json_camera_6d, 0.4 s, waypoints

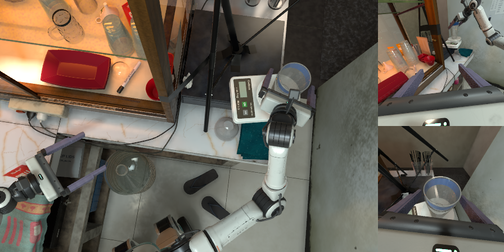R 317 -138 908, 35 -62 70, 91 41 -9, 126. L -298 81 888, 76 -45 47, 58 80 -17, 114. Camera 1136, 0 -20 -98
{"right": {"position": [0.317, -0.138, 0.908], "rotation": [0.236, -0.668, -0.705, 0.908, 0.411, -0.085], "gripper": 0.126}, "left": {"position": [-0.298, 0.081, 0.888], "rotation": [0.294, -0.399, -0.868, 0.581, 0.796, -0.169], "gripper": 0.114}}

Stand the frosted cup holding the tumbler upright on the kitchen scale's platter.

{"right": {"position": [0.303, -0.113, 0.873], "rotation": [0.236, -0.668, -0.705, 0.908, 0.411, -0.086], "gripper": 0.126}, "left": {"position": [-0.299, 0.081, 0.888], "rotation": [0.294, -0.398, -0.869, 0.581, 0.796, -0.168], "gripper": 0.114}}
